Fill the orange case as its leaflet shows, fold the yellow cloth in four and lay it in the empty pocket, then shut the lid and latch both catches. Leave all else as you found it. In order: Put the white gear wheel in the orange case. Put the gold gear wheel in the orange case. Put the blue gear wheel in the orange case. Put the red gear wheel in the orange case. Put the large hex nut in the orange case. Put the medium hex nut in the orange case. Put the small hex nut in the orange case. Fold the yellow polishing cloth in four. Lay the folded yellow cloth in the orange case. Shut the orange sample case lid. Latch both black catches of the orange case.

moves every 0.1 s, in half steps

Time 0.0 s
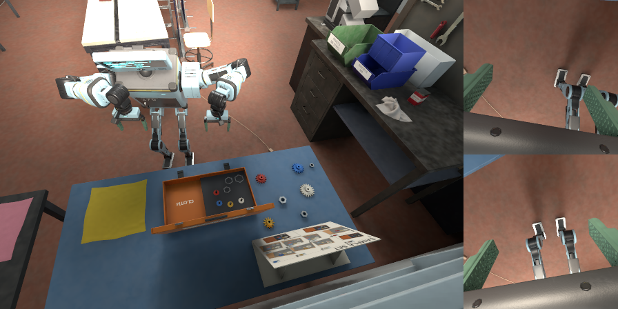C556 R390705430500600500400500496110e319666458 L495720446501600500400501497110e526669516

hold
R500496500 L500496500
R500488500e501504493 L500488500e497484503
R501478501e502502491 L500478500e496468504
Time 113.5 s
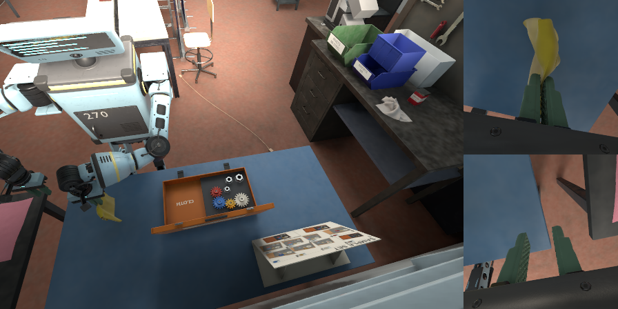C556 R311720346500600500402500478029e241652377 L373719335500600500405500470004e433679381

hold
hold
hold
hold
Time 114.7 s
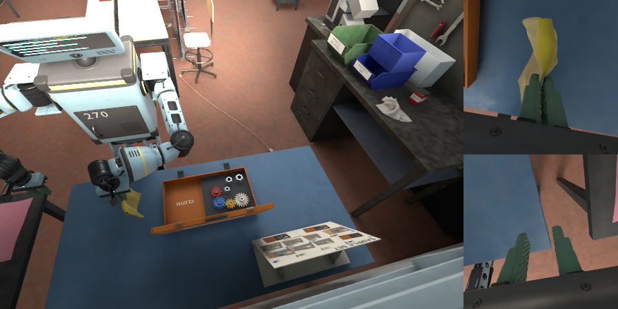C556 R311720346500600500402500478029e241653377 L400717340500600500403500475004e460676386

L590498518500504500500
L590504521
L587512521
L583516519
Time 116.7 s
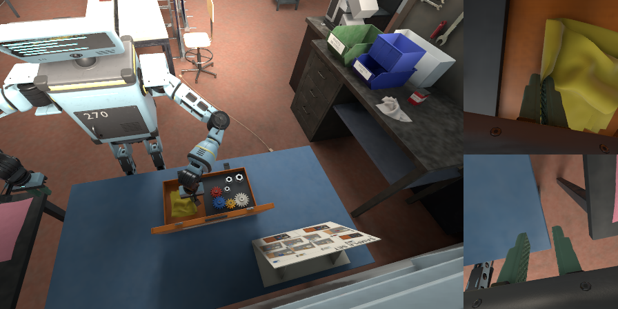C556 R311720346500600500402500478029e241652377 L469754355501600500403500478004e496685425

hold
hold
hold
L504500501500500500513
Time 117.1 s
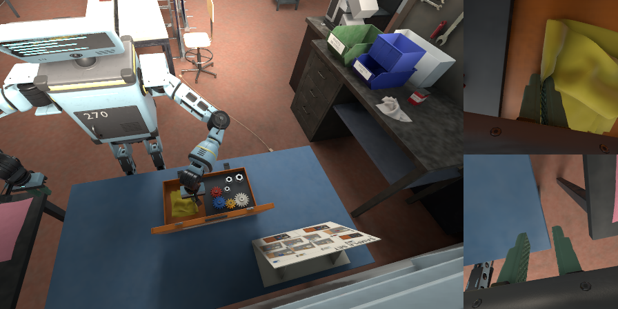C556 R311720346500600500402500478029e241652377 L470755356501600500403500478004e497685426

L509496502500500500532
L511490502
L511480502
L510456504
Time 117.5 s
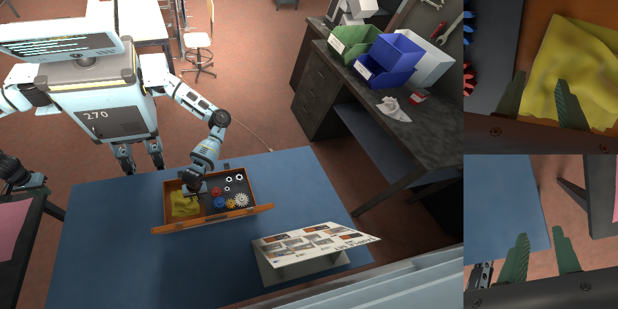C556 R311720346500600500402500478029e241653377 L472751356500600500403500477036e498683427

L502432507
L484418518
L466416531
L456416538
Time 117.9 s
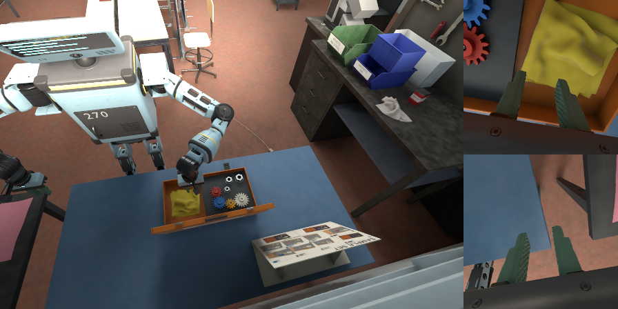C556 R311720346500600500402500478029e241652377 L467733361501600499403500478036e501677430

L453420541
L458432537
L466448528e507478498
L482472516
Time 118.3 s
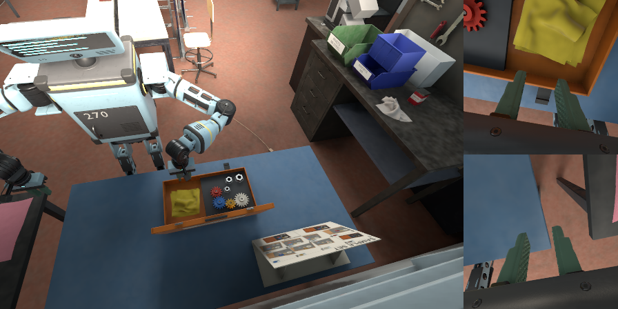C556 R311720346500600500402500478029e241653377 L459720368501600499403500478036e503672431

hold
L500500500
hold
L497504497500500500497
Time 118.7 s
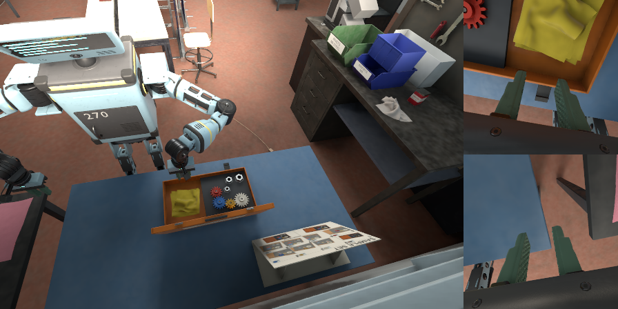C556 R311720346500600500402500478029e241653377 L459720369500600499403500477036e504672431

L492528485
L488554472501500501496
L483572465
L482580461
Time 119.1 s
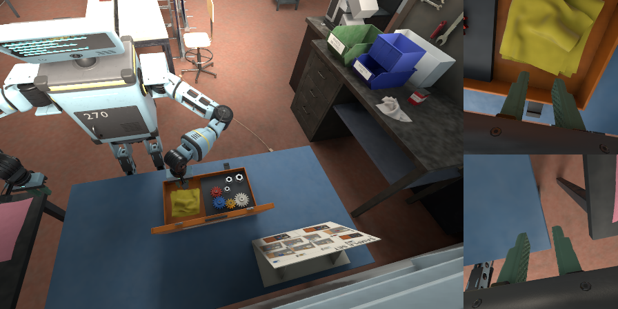C556 R311720346500600500402500478029e241653377 L456732362500600501403500477029e500677426

L482582461
L484576464
L489562474
L495546482499500499497
